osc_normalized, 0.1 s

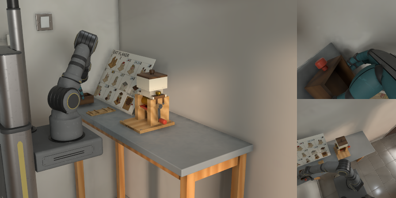R 320 443 50, 17 3 -98, -3 100 2, 68, tips 13 0 105, 20 80 105, 5 81 105. Base. Camera -492 -1412 610, 54 79 -28, 83 -56 -1

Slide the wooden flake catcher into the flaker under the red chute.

[0.000, -0.121, 0.038, 0.000, 0.000, 0.000, -0.32, 0.000, 0.000, 0.000, 0.000, 0.000, 0.000, 0.000, 0.000, 0.000, 0.000, 0.000, 0.000]
